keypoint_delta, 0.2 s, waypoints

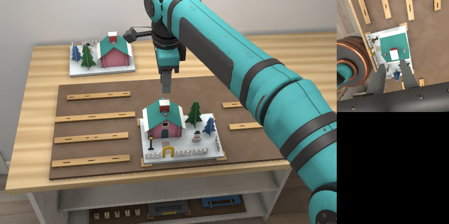R 12 634 690, 0 100 -6, -12 6 99, 30. Camera 841, 2 73 68, 100 -3 0

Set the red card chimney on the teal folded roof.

R500482499500499501500500501
